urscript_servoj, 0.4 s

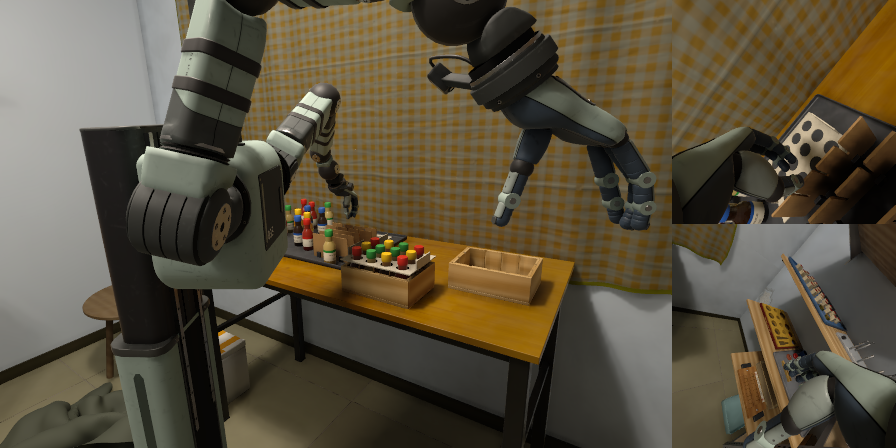R joints 166 -15 -45 110 -47 -25 0, 470 -305 380, 0 0 -100, 100 0 0, 81, tips 13 -10 103, 18 89 104, 3 90 105, -11 90 102. L joints 150 46 -79 95 -31 4 -6, 212 716 124, 1 -1 -100, -51 -86 0, 13, tips 13 -26 105, 20 -52 105, 5 -52 105, -8 -34 56. Torso joints 676. Base. Camera 310 -656 472, -11 96 -27, 99 10 -4
servoj([2.8968, -0.2550, -0.7886, 1.9227, -0.8208, -0.4344, 0.0013]) # right
rq_move(0) # right
set_thumb([0.013, -0.010, 0.103]) # right
set_index([0.018, 0.089, 0.104]) # right
set_middle([0.003, 0.090, 0.105]) # right
set_ring([-0.011, 0.090, 0.102]) # right
servoj([2.6122, 0.8069, -1.3789, 1.6508, -0.5472, 0.0708, -0.1010]) # left
rq_move(213) # left
set_thumb([0.013, -0.026, 0.105]) # left
set_index([0.020, -0.052, 0.105]) # left
set_middle([0.005, -0.052, 0.105]) # left
set_ring([-0.008, -0.034, 0.056]) # left
set_torso([0.676])
set_base([0.000, 0.000, 0.0000])

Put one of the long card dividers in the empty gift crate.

servoj([2.8970, -0.2552, -0.7888, 1.9225, -0.8207, -0.4352, 0.0017]) # right
servoj([2.6030, 0.8298, -1.3613, 1.6507, -0.5350, 0.0998, -0.1090]) # left
set_ring([-0.008, -0.034, 0.055]) # left
